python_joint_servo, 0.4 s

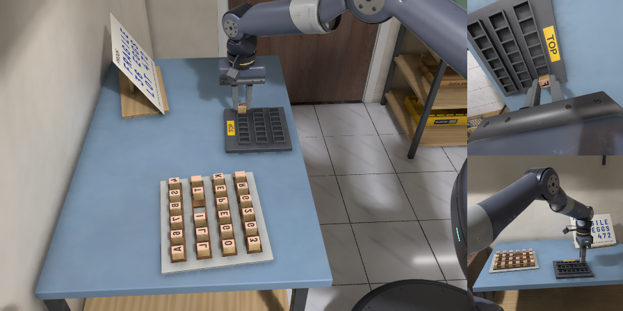R joints 23 77 34 0 70 48, 662 -250 45, -1 0 -100, 94 33 0, 21. Torso joints 549. Camera 406 643 698, 22 -71 -67, -96 -29 -1
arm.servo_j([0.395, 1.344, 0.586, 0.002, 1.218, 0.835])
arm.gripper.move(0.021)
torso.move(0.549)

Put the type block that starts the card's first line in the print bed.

arm.servo_j([0.394, 1.353, 0.580, 0.002, 1.216, 0.840])
arm.gripper.move(0.011)
